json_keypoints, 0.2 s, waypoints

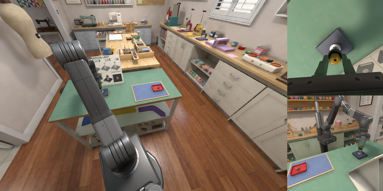R 695 4 107, 0 0 -100, 77 64 0, 34. Base. Camera -96 -38 675, 61 -33 -72, -47 -88 0
{"arm": {"points": [695.3, 3.8, 227.4, 674.1, -13.2, 107.5, 715.5, 21.1, 107.3]}, "base": [0.0, 0.0, 0.000]}

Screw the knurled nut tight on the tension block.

{"arm": {"points": [696.1, 3.9, 227.5, 695.7, -23.1, 107.5, 695.2, 30.6, 107.5]}, "base": [0.6, -0.6, 0.000]}
